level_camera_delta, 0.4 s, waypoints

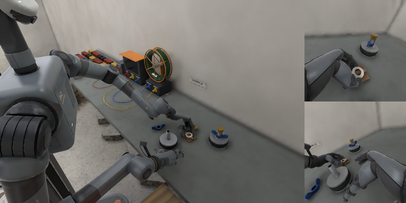R 36 684 563, 5 55 83, 100 0 -7, 96, tips 17 -13 121, 29 106 123, 6 107 124, -13 40 66. L 161 725 708, 22 70 -68, -90 -11 -41, 22, tips 17 -19 124, 26 -72 125, 6 -43 75, -13 -40 67. Base. Camera 1595, -3 57 82, 100 6 0

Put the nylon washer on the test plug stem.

R500500501498500501500t500500501i500500500m500500501r500500500 L500496500500500500484t500494499i500506499m500500498r500500497 B500500500
